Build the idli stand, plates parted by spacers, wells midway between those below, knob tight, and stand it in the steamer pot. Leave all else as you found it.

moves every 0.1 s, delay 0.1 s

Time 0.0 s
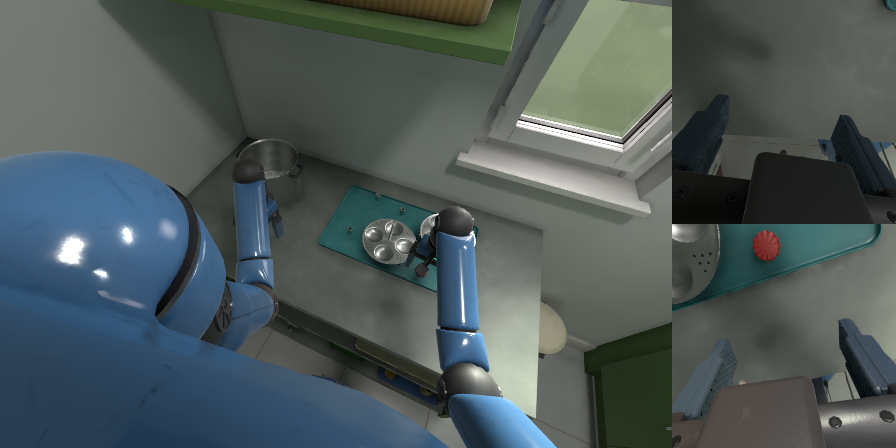C554 R563682341500600500585500447094e556640263 L445682379500600500585500447094e456648303

hold
B502499501
B507495503
B515490506
B522486509
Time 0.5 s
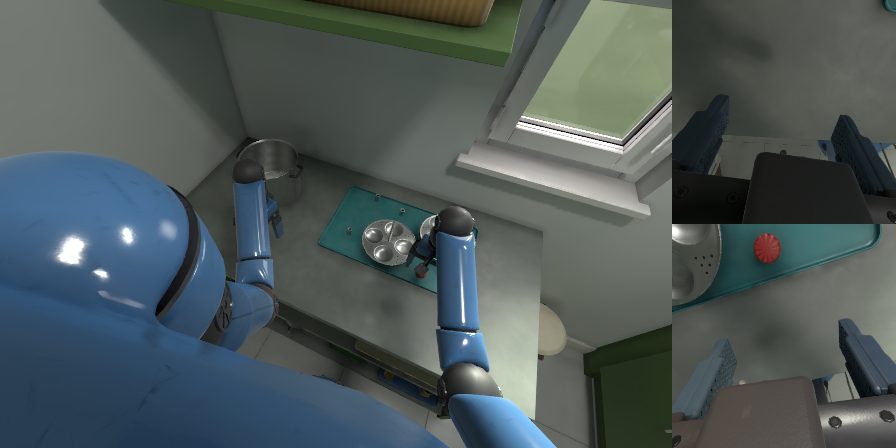C554 R564682341500600500585500447094e557640263 L446682379500600500585500447094e457648304

B527483511
B530480512
B531479513
B531480513
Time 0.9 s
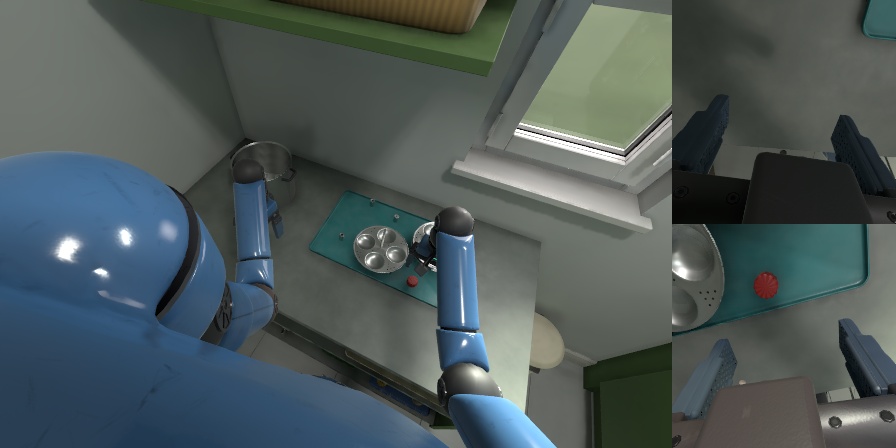C554 R563682341500600500585500447094e556640262 L445682379500600500585500447094e456648303

B529482512
B525484510
L499500500 B519487508
B513491506
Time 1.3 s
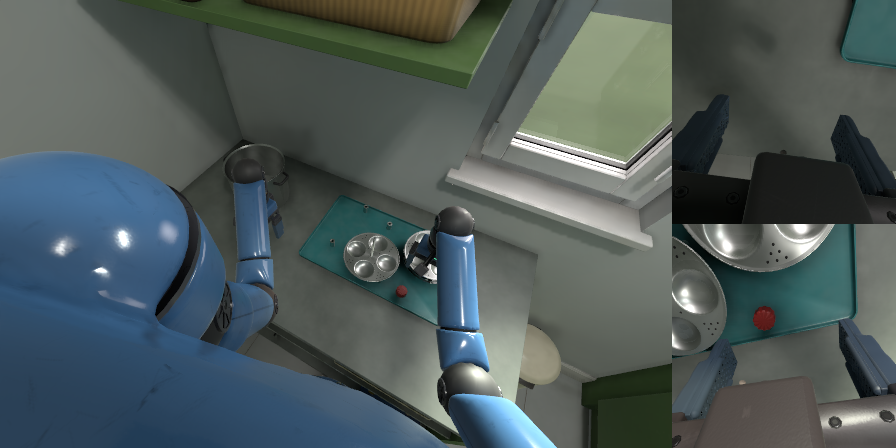C554 R563682340500600500585500447094e556640262 L445682378500600500585500447094e455648303

B506496503
hold
hold
hold
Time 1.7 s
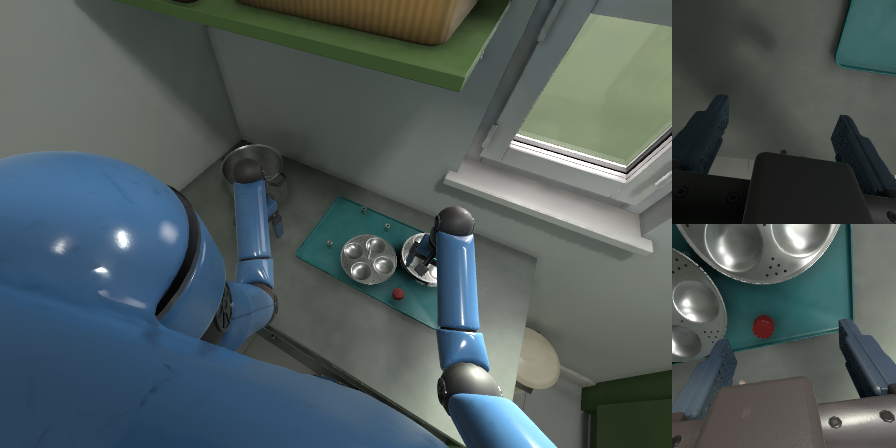C554 R563682341500600500585500447094e556640263 L445682379500600500585500447094e456648303

hold
hold
hold
hold
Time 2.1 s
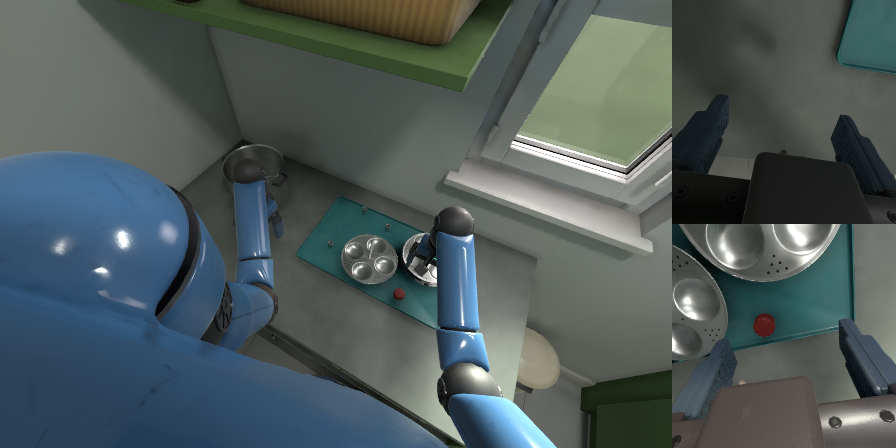C554 R563682341500600500585500447094e556640263 L445682379500600500585500447094e456648303

hold
hold
hold
R500497500 L500497500
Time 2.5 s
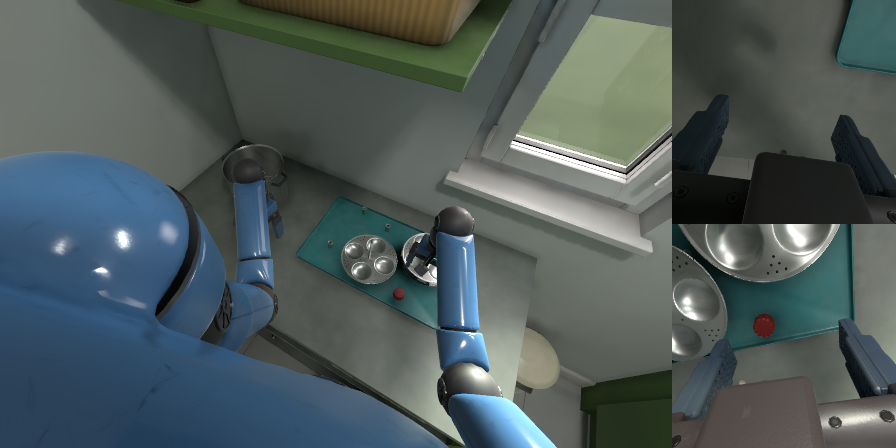C554 R563682341500600500585500447094e557640263 L445682379500600500585500447094e456648304

R501493500e500493500 L501493500e500493500
R500491500e500489500 L500491500e500489500
R500494499e500492500 L500494500e500492499
L500498499
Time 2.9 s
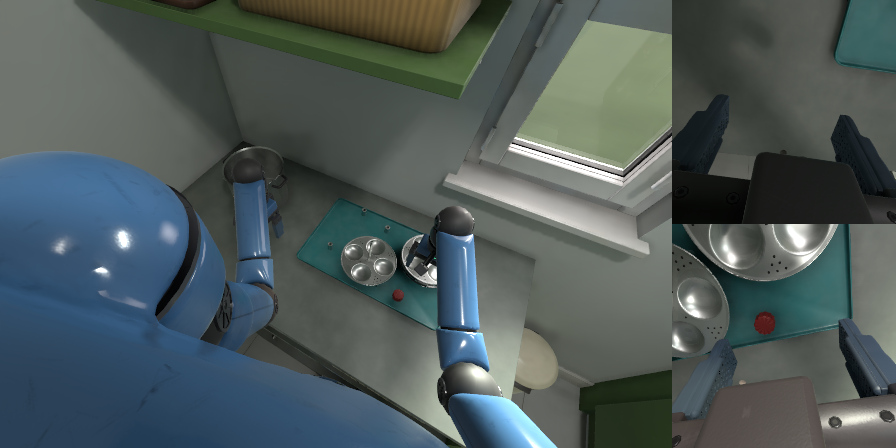C554 R563682341500600500585500447094e556640263 L445682379500600500585500447094e456649303

hold
hold
R507504503500493500500 L515503504502502498500
R513508504501485499500 L530507507503505496500
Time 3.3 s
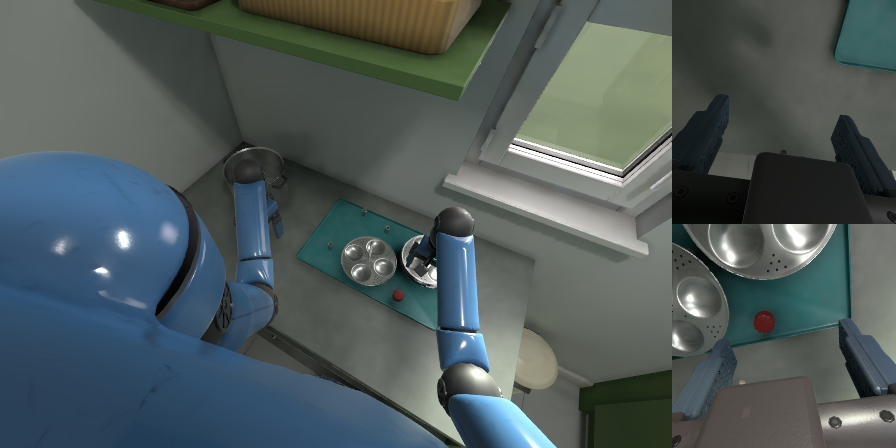C554 R564683341500600500586500448094e556640263 L446682379500600500585500447094e456648303

R515510504502482499500 L542511509504507495500
R516510504501483499500 L549512511505508493460
R516510504501483499500 L551512511506509493460
R515510504501483499500 L551512512506509493460
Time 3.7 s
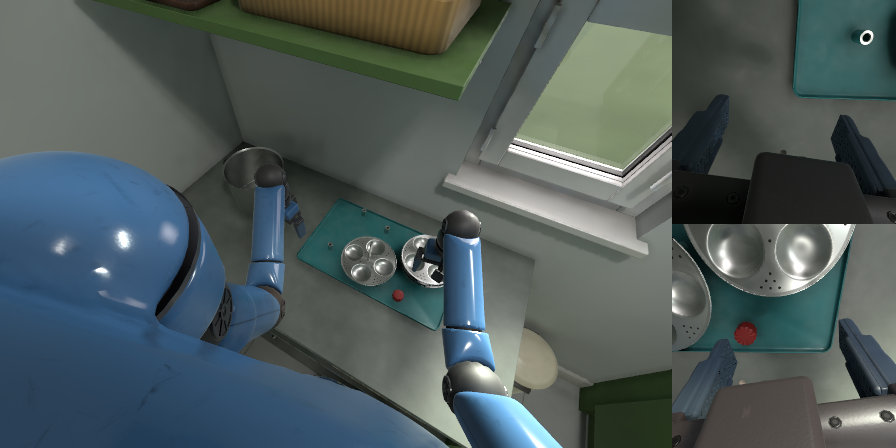C554 R571688343501600502597499476094e559639264 L468688384511599507577497436094e461649302

R515510504501483499500 L551513512506509492500
R515509504501483499500 L551512512506508492460
R515509504501483499500 L552511512506508493467
R515510505501483499500 L552511512506509493500
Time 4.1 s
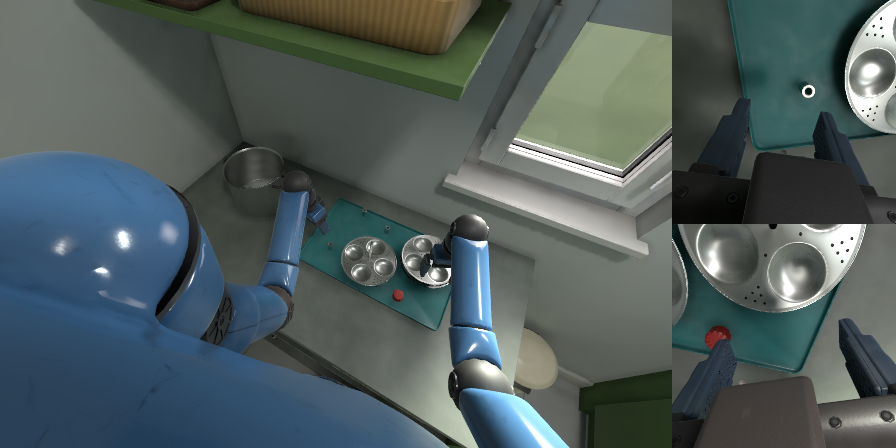C554 R577692345502600503600498499094e561639264 L488693389521597513569495427051e464649302

R515510504501483499500 L552512512507509492500
R515510504501483499500 L552512512507508492500
R514510504501483499500 L552511512506508493500
R514509504501482499500 L552511511506509493500
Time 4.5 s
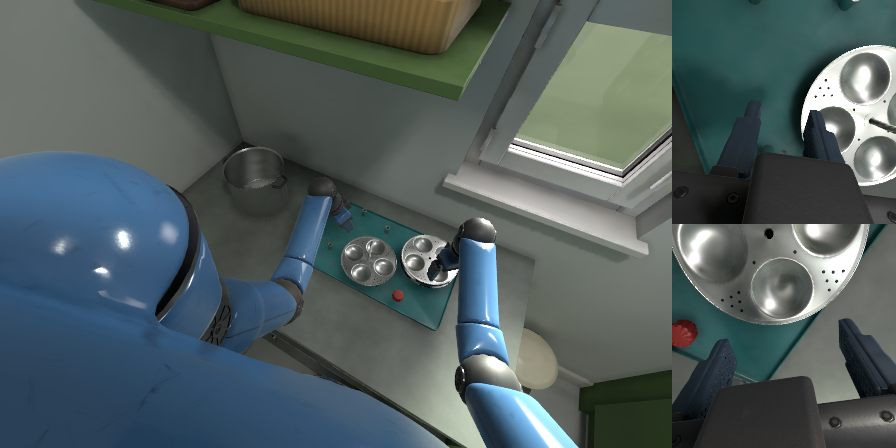C554 R584696347502600505597497526094e564637266 L511699394533593518558495419040e469647306

R515509504501483500500 L552511512507509493500
R515510505501483500500 L551511512507508493500
R515510505501483499500 L549511511506508493500
R515509504502483499500 L546510510506507493500
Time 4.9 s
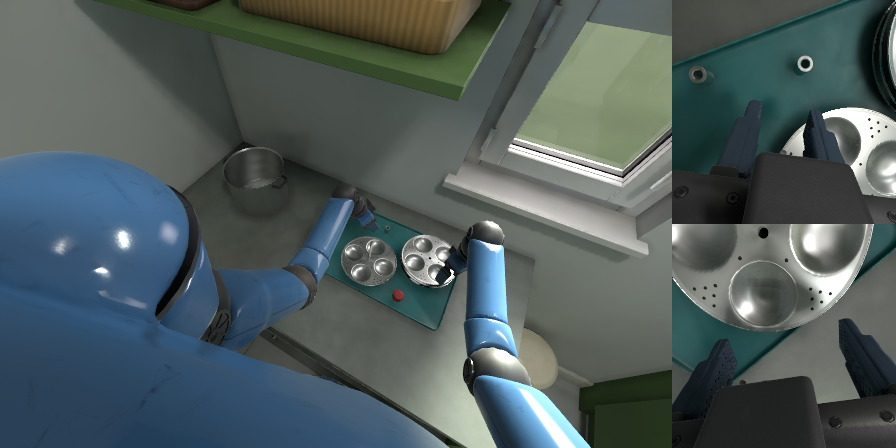C554 R590701349501600507586496551094e567635268 L534704399545587521546498411040e477643312

R515509504502483499500 L535506508505505494500
R515509504501483499500 L523504505503504496500
R513508504501484499500 L511502503
R511508503501487499500
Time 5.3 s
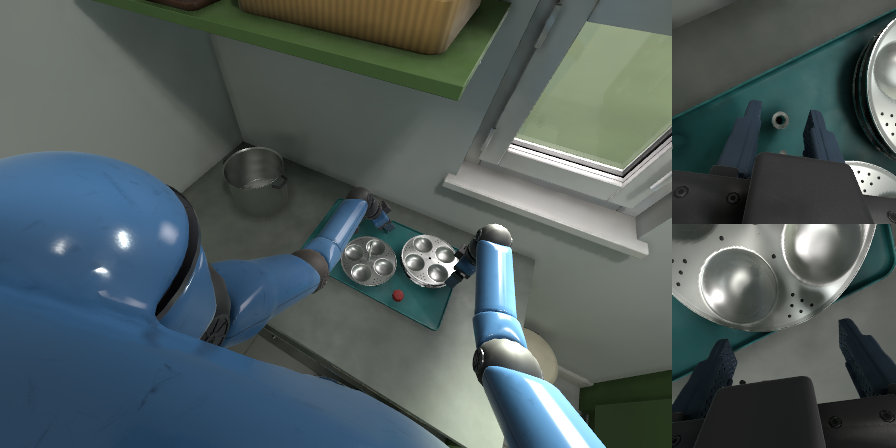C554 R597705351500600509570494571094e571632271 L548707402553582522539500408040e483638319

R506504501501492499500
hold
hold
hold
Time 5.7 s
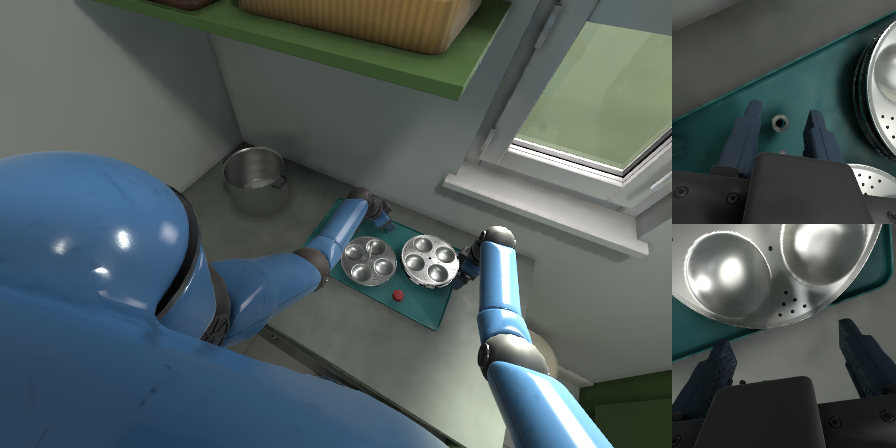C554 R599707351500600510562493578094e573630272 L548707402553582522539500408040e484637320

L500508500
L500516500
L499518500
L499517500
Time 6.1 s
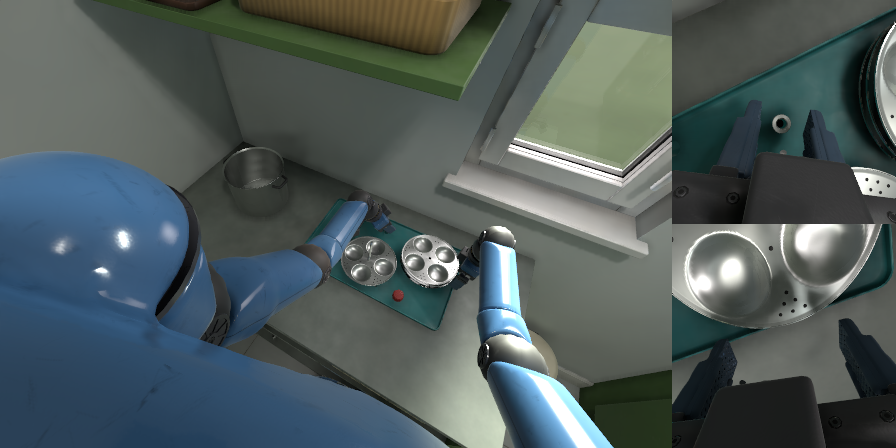C554 R599707351500600510562492578094e573630272 L548712402553582522539500408040e484636321

L499509500
L499502499
hold
L500500499500500500460
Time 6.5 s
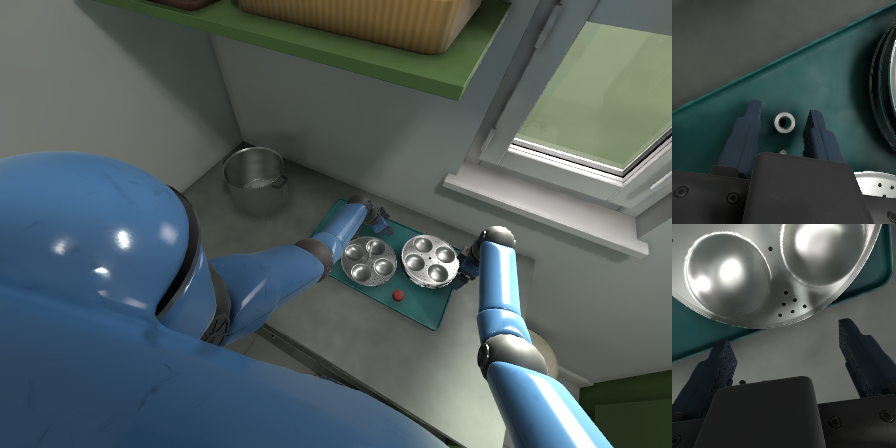C554 R599707351500600510562493578094e573630272 L548715402553582522539500408040e485634323

hold
hold
hold
hold
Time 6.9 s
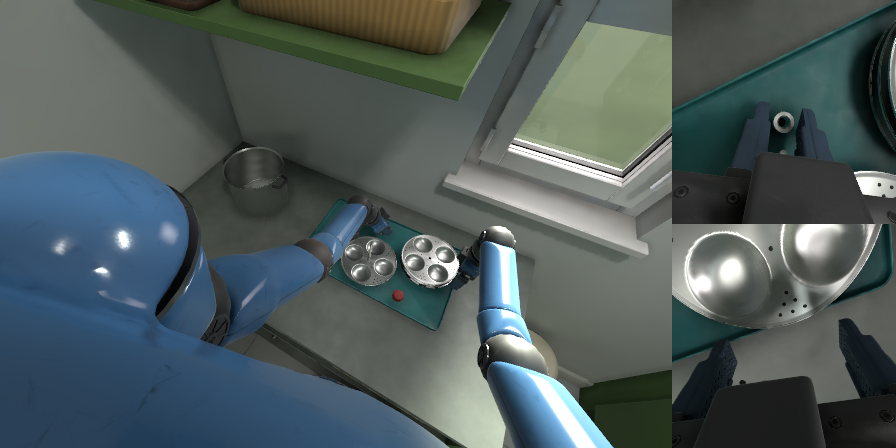C554 R599707351500600510562493578094e573630272 L548716402553582522539500408019e485634323

hold
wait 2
R500500500 L495488493500507500500
L490475485500514501500
L486468480500517501500
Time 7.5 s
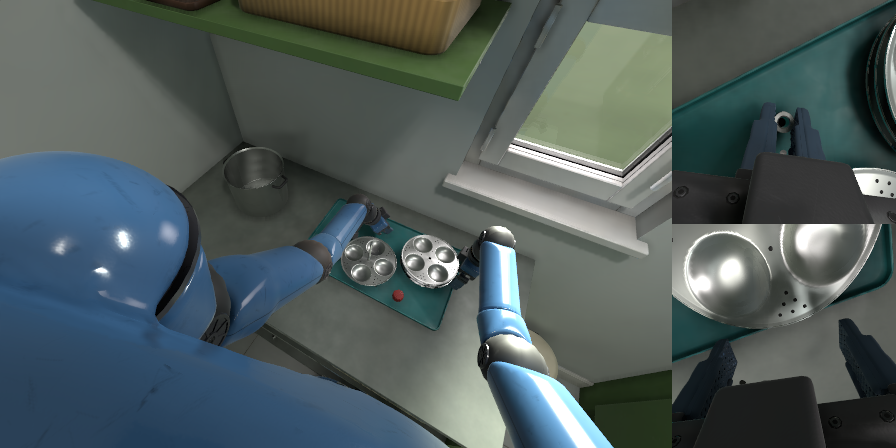C554 R599707351500600510562493578094e573630272 L546712400554582518533500405017e482638319

L484465477500518500500
L483463475500519500500
L483462473500520500500
L482462471500520500500
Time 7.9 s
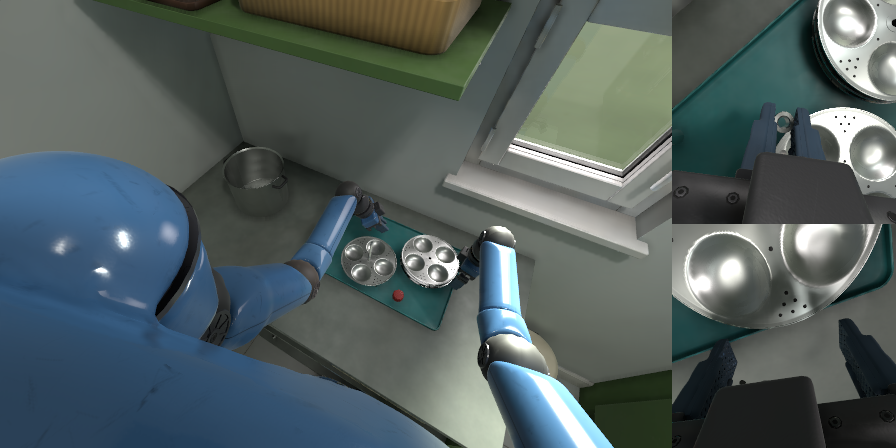C554 R599707351500600510562492578094e573630273 L539696390556583504506501400017e477643313

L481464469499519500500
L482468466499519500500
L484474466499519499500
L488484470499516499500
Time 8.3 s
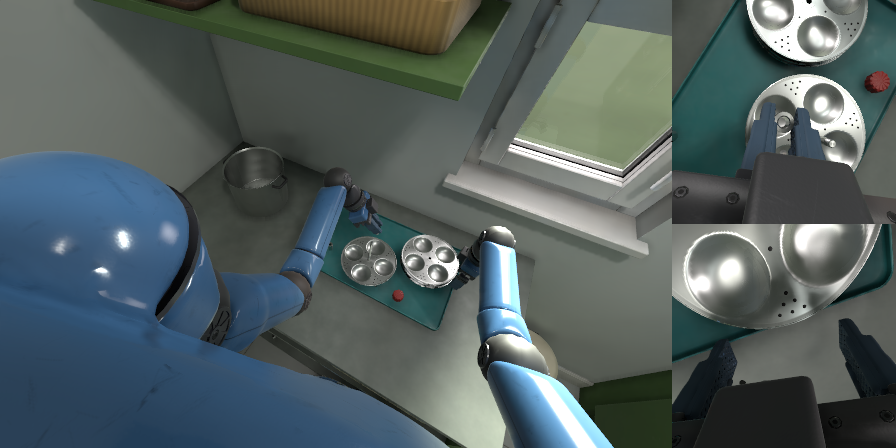C554 R599707351500600510562493578094e573630272 L532683378555583490481501402017e474645309

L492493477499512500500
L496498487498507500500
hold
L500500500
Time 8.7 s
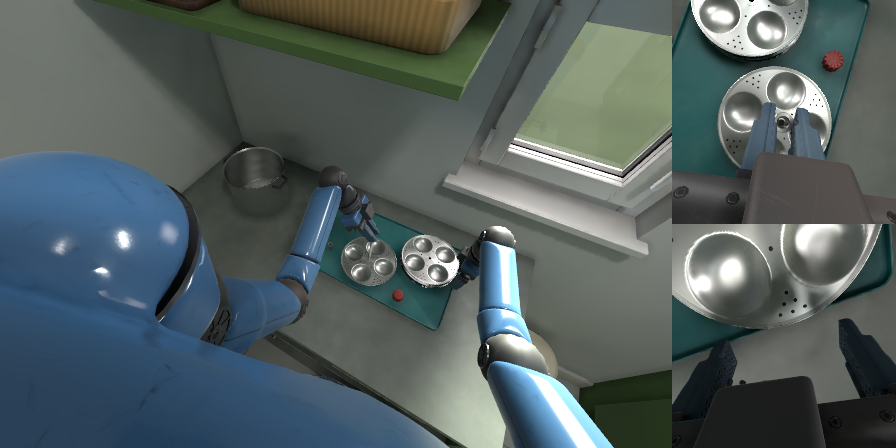C554 R599707351500600510562492578094e573630273 L528678368553582479463500407004e472647306

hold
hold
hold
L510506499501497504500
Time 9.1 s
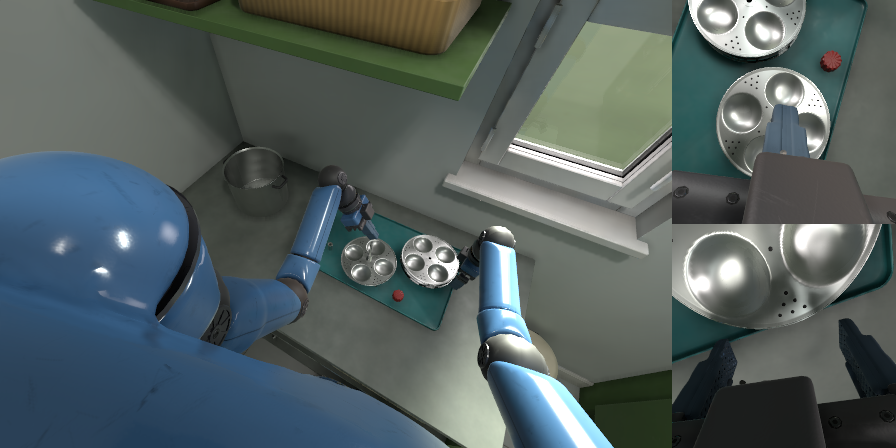C554 R599707351500600510562492578094e573630272 L528679368553582478463500407000e472647306

L520512499503494509500
L524517499504492512500
L524520500505491513540
L522523500505491513540
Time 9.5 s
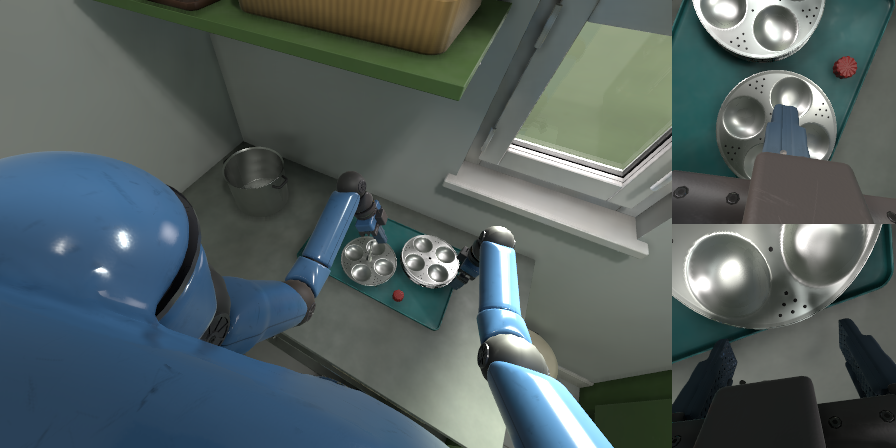C554 R599707351500600510562492578094e573630272 L537685368543589487472499404000e476646305

L519524500505491512540
L517526500505490512540
L517526500505490513540
L517525501505491513540
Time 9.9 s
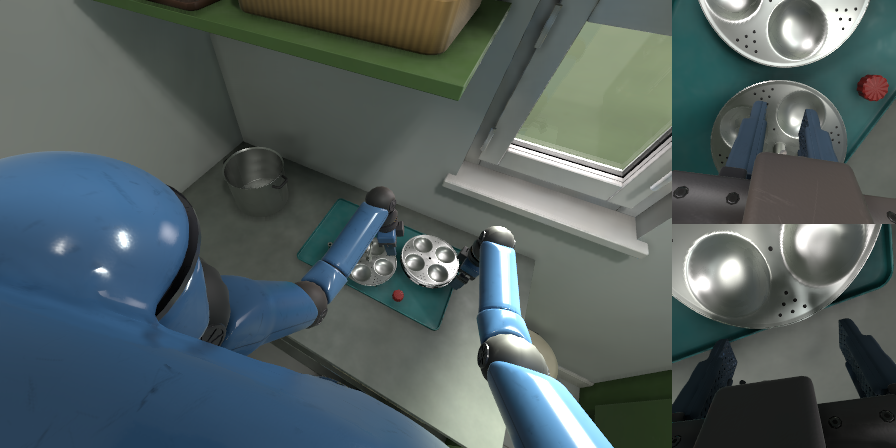C554 R599707351500600510562492578094e573630272 L546698368523597500488503401046e485645304

L516524501504491512540
L513520500504492510533
L509513500503495507500
L504506499502498503500
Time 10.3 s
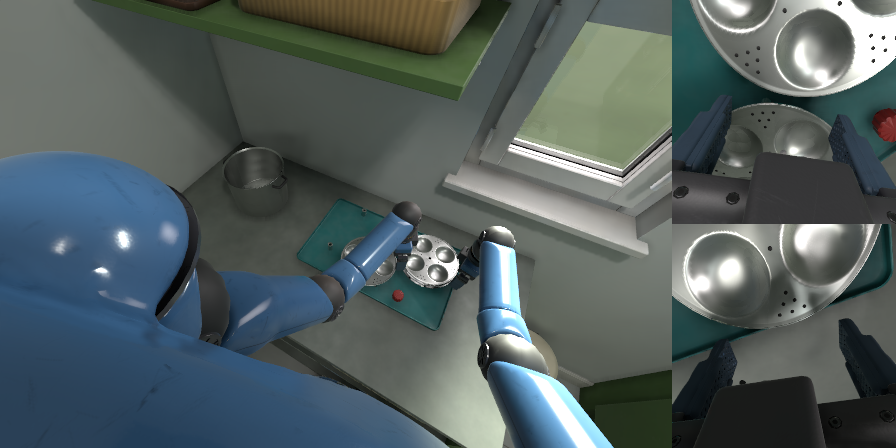C554 R599707351500600510562493578094e573630272 L552706368508599506498507400094e492642306

hold
L499500500500500500500
hold
hold
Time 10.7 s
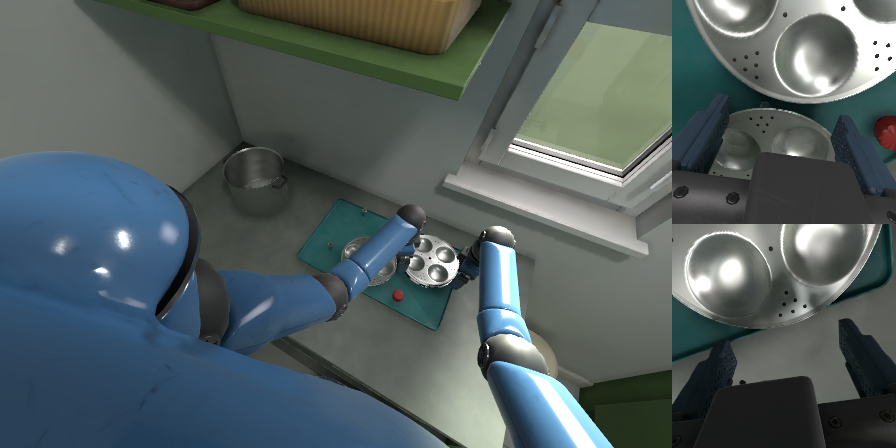C554 R599707351500600510562492578094e573630273 L552707368506600508499508400094e494641306

R500505501 L502504500
R499510502 L503509499
R498511502 L503511500
R498510501 L502510500
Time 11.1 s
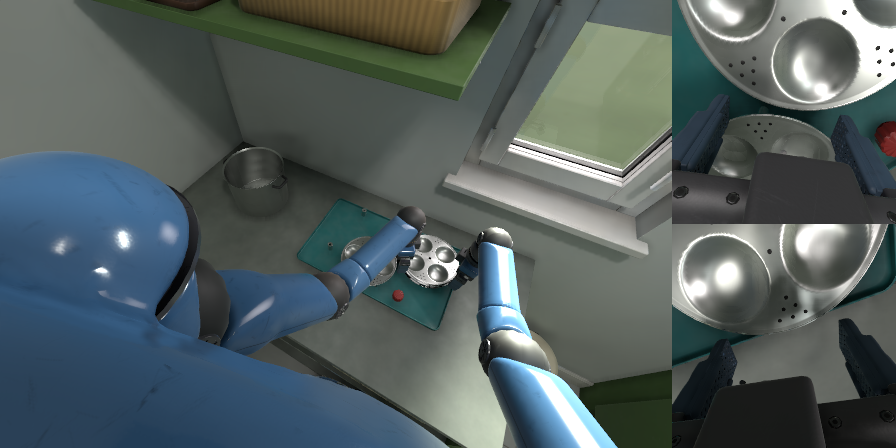C554 R599710352500600510562492578094e573629274 L553710368506600507499508400094e494640307

R499506500 L501506500
R499502500 L501503499
R497501501 L503500499
R496500503 L505500499
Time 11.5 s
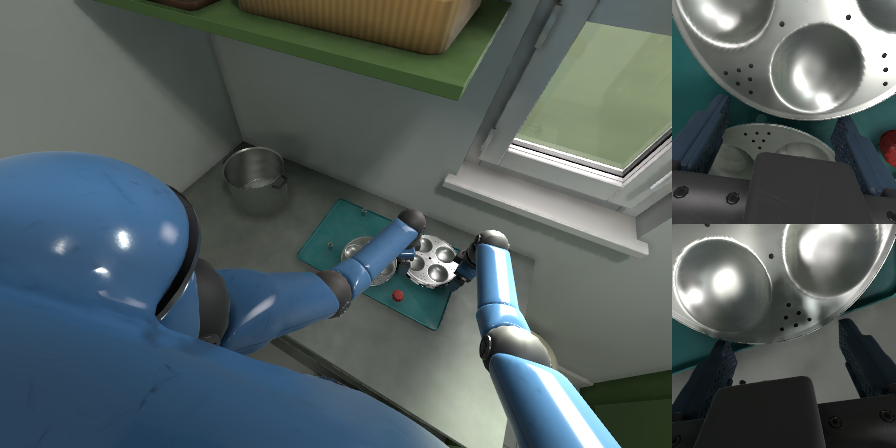C554 R598712352500600510562493578094e574627275 L554713368506600507499508400094e495639307

R495500503 L505500499
R494500502 L505500498
L506499498
R494500502500498501500
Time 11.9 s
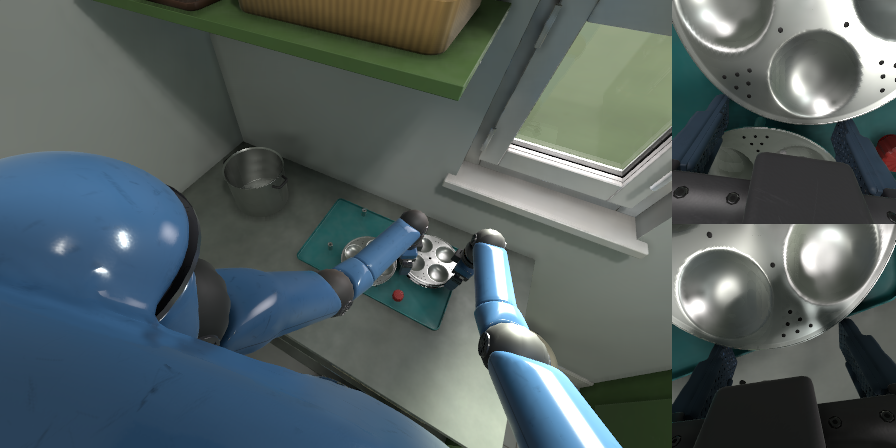C554 R597713353501600509563492577094e573627276 L555713368505600508500508400094e496639308

hold
L505499498
R494498502 L504497498
R488487502 L498486498
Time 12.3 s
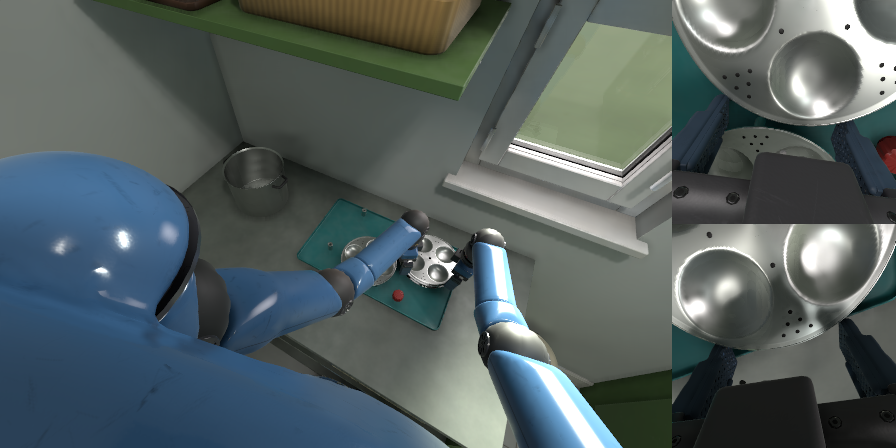C554 R597712353501600509563492577094e573626277 L555713368504600508501508400094e497638308

R481474502 L491473498
R473464501 L483464498
R467460501 L478460497
R464460501 L474460497
